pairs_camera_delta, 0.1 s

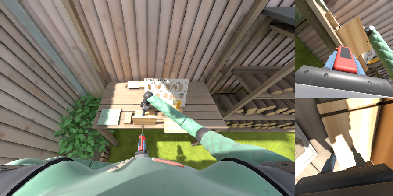R -42 139 977, -25 73 63, 5 66 -75, 52. L -46 368 820, -1 -79 61, 69 -45 -56, 42. Base. Head 0 52. Camera 1644, 0 -61 -79

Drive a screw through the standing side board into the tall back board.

R: position x=-2 y=+8 z=-4 rotation rx=-1.7 ry=-0.5 rz=-0.6 grip=-4 | L: position x=-1 y=-11 z=+8 rotation rx=+0.3 ry=-0.5 rz=+0.4 grip=-10 | base forward=+0 left=+0 turn_left=+0.0
